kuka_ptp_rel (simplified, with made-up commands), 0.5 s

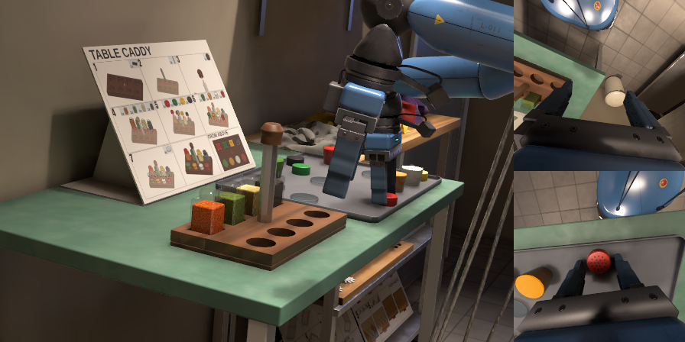R joints 23 -12 93 -2 -87 -19, 297 -320 22, -12 1 -99, 8 100 0, 54. L joints 6 -33 134 0 -91 0, 267 238 174, 17 2 -98, -12 99 0, 94. Torso joints 830. Base. Camera 46 1284 422, 30 -93 -23, -94 -32 8

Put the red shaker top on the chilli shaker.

R: PTP_REL {A1 -0.11, A2 -0.18, A3 0.77, A4 0.01, A5 -0.58, A6 0.08}
R: GRIP(32.9)
L: PTP_REL {A1 0.05, A2 -0.03, A3 0.01, A4 0.02, A5 0.03, A6 -0.05}
